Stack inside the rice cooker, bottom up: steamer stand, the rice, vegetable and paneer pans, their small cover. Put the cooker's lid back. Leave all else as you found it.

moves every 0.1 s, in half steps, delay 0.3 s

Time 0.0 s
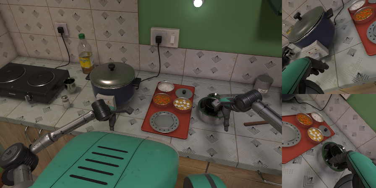C539 R584669414500600500496500600096t515488623i521606624m504606625r487607622l472604602e612623309 L464681418500600500505500400096t515512623i521394624m504394625r487393622l472396602e391660359

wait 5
Ri499500500m500491500r500498500
Ri497500500m500470494r500475500l501490505
Ri495500500m501448474r501445484l504460505
Ri495500500m502451454r502442458l507438483
Rm502472458r502464448l506450456
Rr501489467l503478457
Rr501499489l500499478
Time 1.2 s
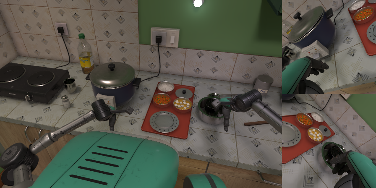C539 R584669414500600500496500600079t515488623i517605624m505560608r488562613l475575609e612623309 L464681418500600501505500400096t515512623i521394624m504394625r487393622l472396602e391660359

Rr501500498l500500494
Rr500500498l501500498
Rr500500496l500500496
Rl500501497
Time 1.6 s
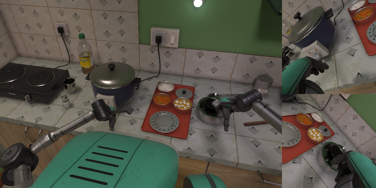C539 R584669414500600500496500600072t515488623i515605624m506544575r490540570l479539563e612623309 L464681418500600501505501400096t515512623i521394624m504394625r487393622l472396602e391660359

R497498495500502500500t500503501i500491502 L503494500t500497501i500503501m500503500r500503500l500502501
R490498475500510500500t500509502i500486502 L513474508500506500500t500492501i500508501m500509500r500509500l500506503
R481498452500520500500t500511501i500484497 L526450516500512500500t500488501i500511501m500512500r500512500l500508504
R472498429500528500500t500512500i500488492 L540426525500518500500t500488500i500512500m500512500r500512500
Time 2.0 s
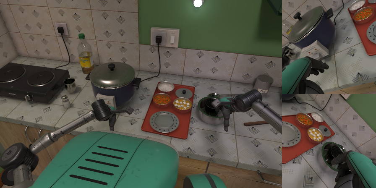C539 R584668413500600500496500600070t515488623i515603624m506543575r490540566l479539560e612622309 L464681418500600500505500400096t515511623i521395624m504394625r488394622l472396603e391660360

R468498420500532500500t500509497i500490485 L554412531500522500500t500489500i500511500m500512500r500512500l500505502
R473498431500528500500t500509492i501490486 L564410538500526500500t500496500i500501500m500502500r500506500l501507503
R482498454498520501500t500512484i501490491 L573416544502528499500t500493500i500503500m500502500r500506500l501509503
R492500479498510501500t501510485i502490497 L579426549502530499500t500497500m500503500r500502500l500508502
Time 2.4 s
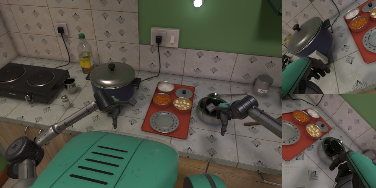C539 R579668401501600500514500599045t515503624i515582616m506543575r490540566l479539560e608612298 L472668423500600500493500400071t515497624i521411626m504410625r488410622l472405607e399654366

R498500494t501511490i502490499 L584432553500532500500t500496500i500504500m500505500r500503500
Rt501510496i501495500 L585442555500532500500t500498500i500504500m500505500r500502500
Rt501511499i500495500 L582450550502530499500t500494500m500501500
Rt500503500i500498500 L565462540503524498500t500486499i500506500m500503500
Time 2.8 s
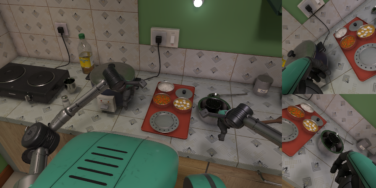C539 R577668395500600500523500597024t516517607i517569608m506543575r490540566l479539560e605608293 L487652432499600499472499404063t515491624i521413626m504414625r488415622l472415610e415644372

Rt500504498i501492496m500500497r500501498l500500498 L544474528502516499500t500498500i500501500m500501500
Rt500498500i500499500m500500499r500501500l501500500 L522488514502508499500t500505500
Rt501503500m500500501l500500501
Rt500503500i500499501m500500501r500500501l500500501
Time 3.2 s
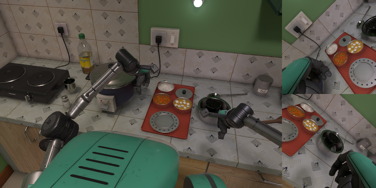C539 R577668395500600500523500597012t517526606i518564607m506543574r490540566l479539559e605608293 L501644440499600499456499410049t515482624i521419626m504417625r488416622l472415610e430636374

Rt501510497i502491496m500500498r500500497l500500498
Rt500501500i499500500m500500501r500499500l501500500
Ri499504501m500500501r500500501l500500501
Rl500500501 B501501500
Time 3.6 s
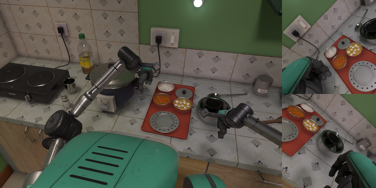C539 R577668395500600500523500597006t518531605i519560606m506543573r490541565l479539559e605608293 L502643441500600500455500411057t515489624i521417626m504417625r488416622l472415610e431635374

Ri500503501 B505504500
Ri500501501 B511508499
R497500502 L495500503 B517512499
B523516498
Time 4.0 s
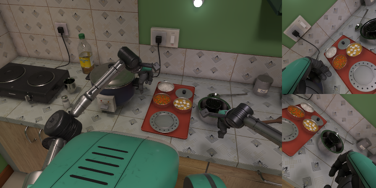C539 R577668395500600500523500597009t517529606i518564607m506543574r490540566l479539560e605608294 L502643441500600500455500411057t515489624i521417626m504417625r488416622l472415610e431635375

B527519498
B532522497
B535525498
B539527497
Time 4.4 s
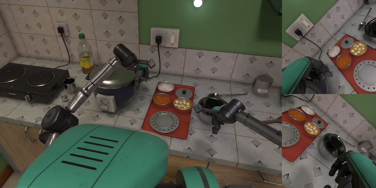C539 R570668403500600500523500597009t517529606i518565608m506543574r490540566l479539560e598608302 L496643449500600500455500411057t515489624i521417626m504417625r488416622l472415610e425635383

B541529497
B543530497
B544531497
B544531497
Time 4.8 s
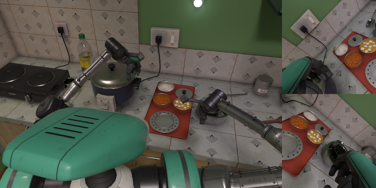C539 R560668417500600500524500597009t517529606i518565608m506543574r490540566l479539560e587608316 L486643464500600500454500411057t515489624i521417626m504417625r488416622l472415610e414635398

B544531497
B542530497
B540529497
B538527497
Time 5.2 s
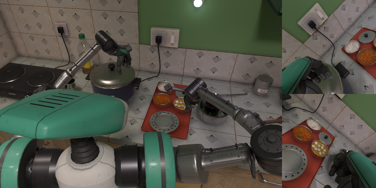C539 R547668434500600500525500597009t517529606i518565608m506543574r490540566l479539560e574608332 L474643482500600500453500412057t515489624i521417626m504417625r488416622l472415610e401635416

B535524498
B531521498
B525518498
B521515498
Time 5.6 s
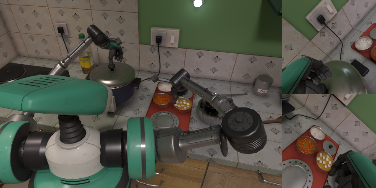C539 R536668449500600500526500597009t517529606i518565608m506543574r490540566l479539560e562608347 L463643497500600500452500412057t515489624i521417626m504417625r488416622l472415610e391635432

B515511499
B510507499
hold
hold
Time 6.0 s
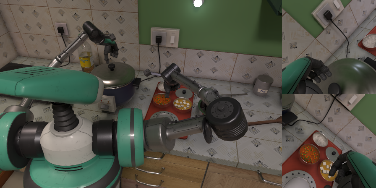C539 R530668458500600500526500596009t517529606i518565608m506543574r490540566l479539560e556608355 L457643506500600500452500412057t515489624i521417626m504417625r488416622l472415610e384635441

hold
hold
hold
hold
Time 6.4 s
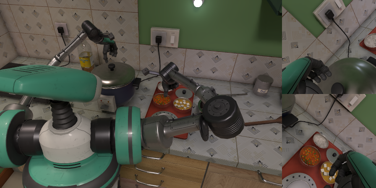C539 R530668458500600500526500596009t517529606i518565608m506543574r490540566l479539560e555608356 L457643506500600500452500412057t515489624i521417626m504417625r488416622l472415610e384635442

hold
hold
hold
R499522498500500503500 L499510508501496502500
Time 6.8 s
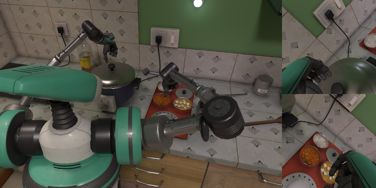C539 R530668458500600500526500596009t517529606i518565608m506543574r490540566l479539560e555608356 L457643507500600500452500412057t515489624i521417626m504417625r488416622l472415610e384635442

R496550501499500506500 L498520518504490502500
R494580502500500510500 L498524521505488504500
R496596501500500510500 L498518518505492504500
R496602498501500509500 L498510511501496502500
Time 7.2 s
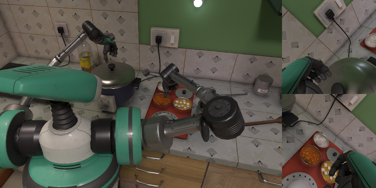C539 R530673458498600500526501596009t517529606i518565608m506543574r490540566l479539560e556609357 L457645508499600501455501411057t515489624i521417626m504417625r488416622l472415610e384636442

R496596498500500507500 L500504503500498500500
R496576498502500506500
R497552500
R500526500
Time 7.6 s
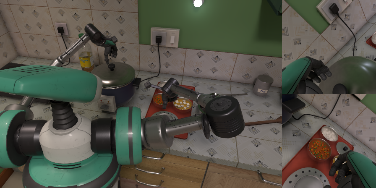C539 R529693458492600499526503596009t517529606i518565608m506543574r490540566l479539560e559614362 L456648511498600503458501409057t515489624i521417626m504417625r488416622l472415610e385637442

R500508500
hold
hold
hold
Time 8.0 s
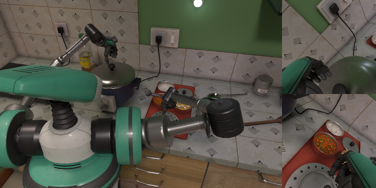C539 R529700458491600500526502596009t517529606i518565608m506543574r490540566l479539560e560617364 L456648511498600503458501409057t515489624i521417626m504417625r488416622l472415610e385637442

hold
hold
R500498500
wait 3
R504514512 L500518500l500499500
R507528527 L500538500
R509542537 L500554503
R513546540 L498556504
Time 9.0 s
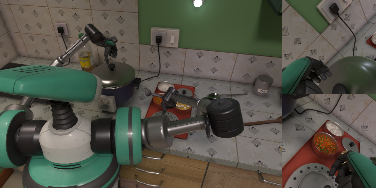C539 R529700458491600500526502596009t517529606i518565608m506543574r490540566l479539560e561618365 L456648511498600503458502409057t515489624i521417626m504417625r488416622l472415610e385637443

R512548538 L498550504
R510548532 L498538501
R506544518 L499520498
R502538506
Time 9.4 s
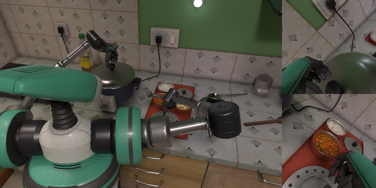C539 R531708466491600500526503596009t517529606i518565608m506543574r490540566l479539560e564629372 L456659511498600503458501409057t515490624i521417626m504417625r488416622l472414610e382644443

R500524500
R499512498
R500504500
hold
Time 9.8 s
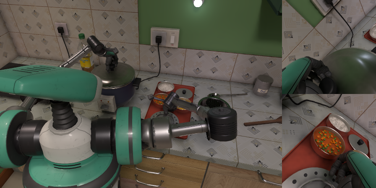C539 R532717469491600500526503597009t517529606i518565608m506543574r490540566l479539560e565636375 L456662512498600503458502409057t515490624i521417626m504417625r488416622l472414610e381646443

hold
Rt500502500i500498500 Lt500497500i500502500m500503500r500503500l501502500
Rt500505500i500496500 Lt500495500i500505500m500505500r500505500l500504500
Ri500496500 Lt500495500m500505500r500505500
Ri500496501 Lt500496500i500505500m500505500r500505500l500503500
